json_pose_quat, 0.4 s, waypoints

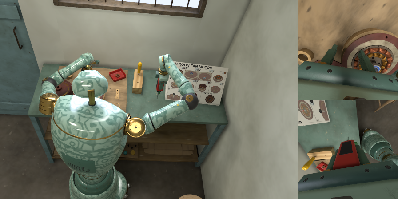R 480 -298 296, 0 0 -100, -96 -28 0, 42. L 529 220 99, 0 0 -100, -72 -69 0, 62. Base. Camera -642 -349 1547, 62 6 -79, 23 -97 11
{"right": {"position": [0.480, -0.298, 0.296], "rotation": [0.002, -0.801, 0.599, -0.001], "gripper": 0.042}, "left": {"position": [0.529, 0.220, 0.099], "rotation": [0.002, -0.921, 0.391, -0.002], "gripper": 0.062}, "base": [0.000, 0.000, 0.000]}

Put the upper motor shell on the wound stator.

{"right": {"position": [0.479, -0.298, 0.298], "rotation": [0.003, -0.801, 0.599, -0.001], "gripper": 0.032}, "left": {"position": [0.528, 0.220, 0.099]}, "base": [-0.020, 0.051, 0.195]}
